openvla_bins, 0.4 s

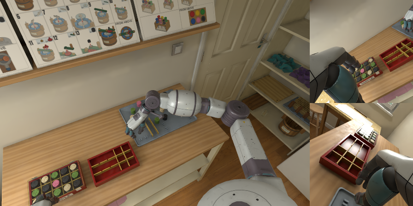R -110 182 1077, -3 66 75, -87 34 -34, 18, tips 21 39 153, 33 77 154, 9 77 154. L -318 386 577, 0 65 76, 48 67 -57, 119, tips 21 14 152, 30 -130 154, 6 -130 154. Base. Camera 1024, 1 -66 -75

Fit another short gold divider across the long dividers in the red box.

168 94 171 129 131 128 39 128 128 128 128 128 128 128 128 128 128 128 128 128 128 128 255 128 128 128 128 128 128 128 128 128 128 128 128
